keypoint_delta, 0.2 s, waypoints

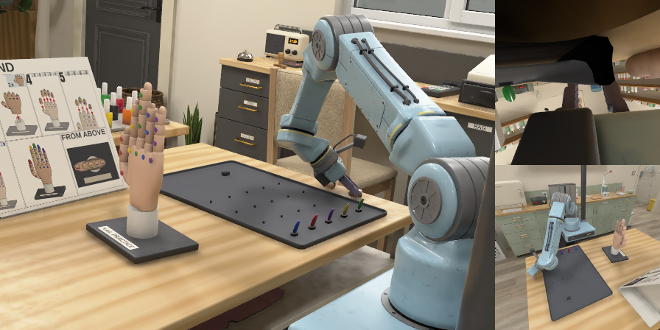R 292 449 1470, 77 64 -2, 2 1 100, 30. Base. Camera 466, 3 27 96, 100 -10 0

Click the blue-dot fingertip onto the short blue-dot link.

R501500501500500528498500470 B500500500
